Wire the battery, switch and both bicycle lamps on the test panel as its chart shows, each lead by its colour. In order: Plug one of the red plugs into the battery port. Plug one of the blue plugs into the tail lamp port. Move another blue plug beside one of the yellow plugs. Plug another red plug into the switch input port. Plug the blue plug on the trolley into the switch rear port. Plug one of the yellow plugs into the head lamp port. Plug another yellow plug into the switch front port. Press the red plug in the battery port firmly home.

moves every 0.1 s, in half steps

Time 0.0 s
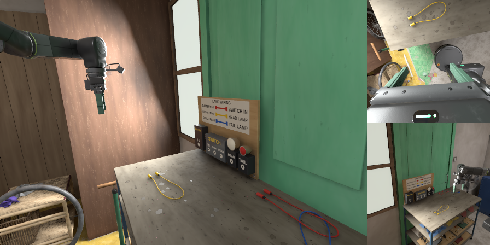C511 R420521440500600500532500405110e381455356

R500498498
B505501500
B518502500
B533503500
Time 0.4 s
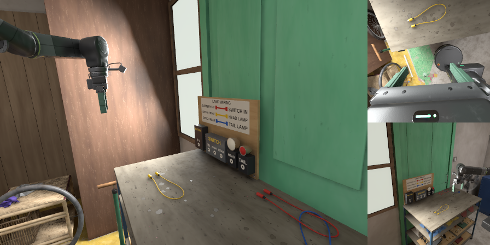C511 R424520442501600500532500405110e384455358

B544505500
B547506500
R500500498 B543505500
B531503500
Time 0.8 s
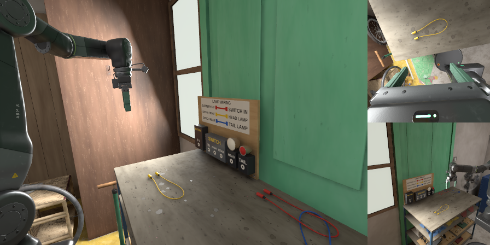C511 R441521450500600500532500405110e402455366

B514501500
hold
hold
hold
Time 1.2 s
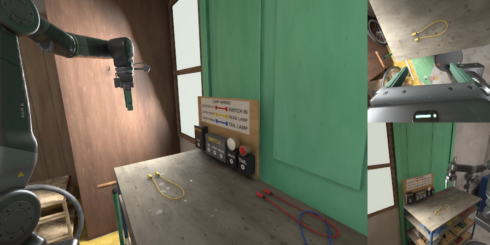C511 R443520451500600500532500405110e405455367

hold
hold
hold
hold
R523510491502490498460
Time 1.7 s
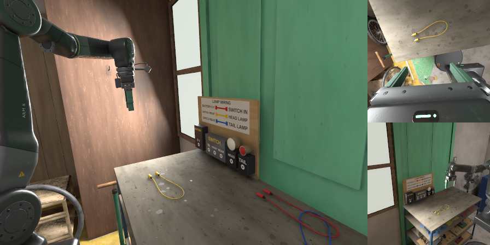C511 R444521451500600500532500405110e405455367

R551522485502480496460
R573532482504474494460
R585538479504468492500
R591540475504466492460
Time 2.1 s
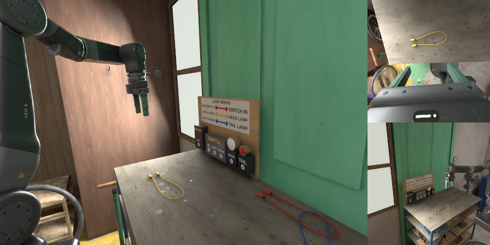C511 R456526448503600502547500412095e409455368

R591540477506466492460
R589540477508466492464
R589540477506466494500
R589540477506466494500
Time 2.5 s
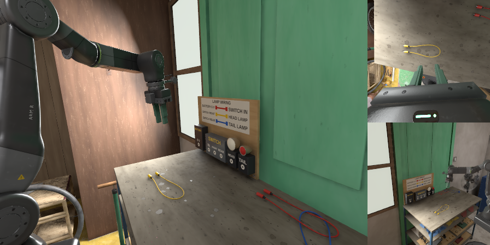C511 R479537443507599508571500430030e416457370

R589540477508466494500
R589538477508466494500
R589538477508466494500
R589540477508466494500
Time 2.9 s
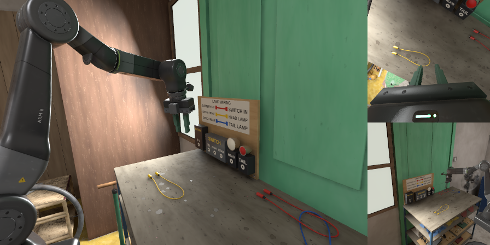C511 R499546438508598516587501451030e426460373

R589540477510466495500
R589540477510466495500
R589540477508466496500
R587538477508466498500
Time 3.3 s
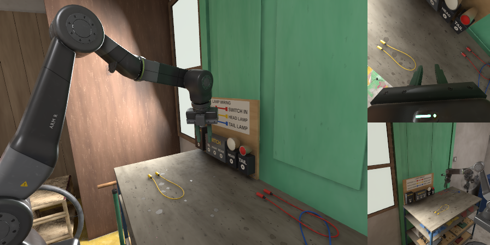C511 R519556433505597524597500476030e440466376

R587538477510466497500
R587540477510466497500
R585540477508466498500
R585542479508466500500
